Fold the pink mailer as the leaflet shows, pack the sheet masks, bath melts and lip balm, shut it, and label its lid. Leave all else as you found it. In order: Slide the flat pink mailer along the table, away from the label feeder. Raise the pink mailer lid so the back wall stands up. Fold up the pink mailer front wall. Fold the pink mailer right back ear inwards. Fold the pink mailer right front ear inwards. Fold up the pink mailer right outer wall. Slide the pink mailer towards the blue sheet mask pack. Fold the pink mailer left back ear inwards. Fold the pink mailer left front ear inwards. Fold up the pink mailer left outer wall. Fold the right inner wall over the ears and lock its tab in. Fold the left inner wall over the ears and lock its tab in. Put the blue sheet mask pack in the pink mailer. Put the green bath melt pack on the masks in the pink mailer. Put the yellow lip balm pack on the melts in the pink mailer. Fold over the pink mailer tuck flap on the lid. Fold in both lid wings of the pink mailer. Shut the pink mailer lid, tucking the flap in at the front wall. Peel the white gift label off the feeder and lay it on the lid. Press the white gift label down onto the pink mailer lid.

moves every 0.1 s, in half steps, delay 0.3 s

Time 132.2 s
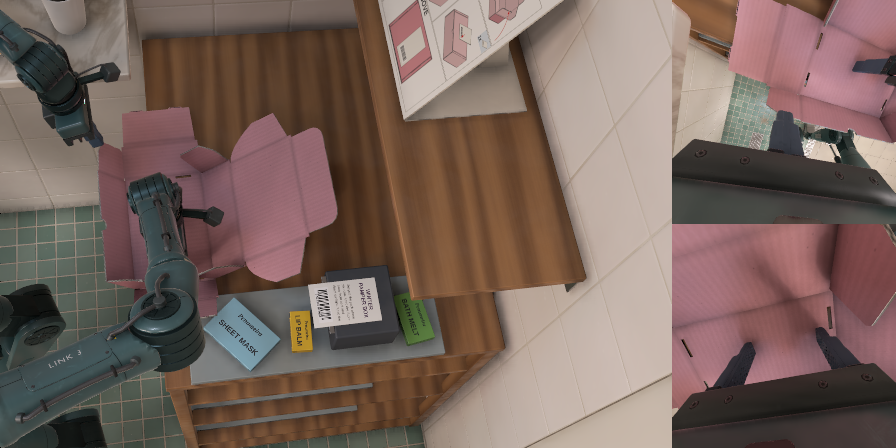C565 R467848391514599502519500402085e474757326 L427829430524597498521493403000e354748469

L546534513
L549500516497500500500
L551478517485502511500
L554470514475506520500
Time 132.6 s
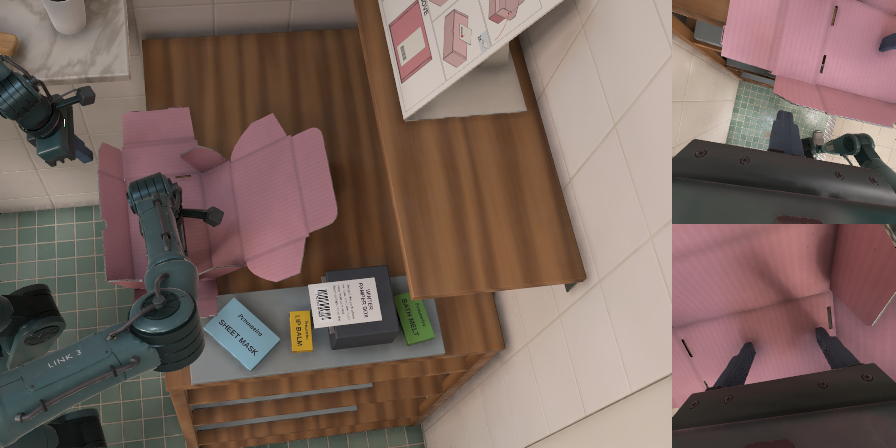C565 R467848391514599502519500402085e474757326 L424844431538593503517496402000e352755468

L555470500463508521500
L557472483456508520500
L551480465452508516500
L544488451450508512500
